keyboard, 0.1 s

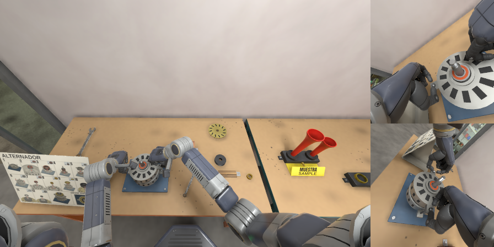R -125 690 308, 0 100 0, -96 0 29, 7, tips 18 31 107, 18 63 108, 6 43 74, -10 40 66, -21 39 59. L -290 690 307, 0 100 -1, 14 -1 -99, 7, tips 18 -31 107, 18 -63 108, 6 -44 74, -10 -40 66, -22 -39 59. Base. Head 0 50. Camera 811, 0 77 64, 100 0 0

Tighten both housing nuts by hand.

R> q9 x1 L> s1 q9
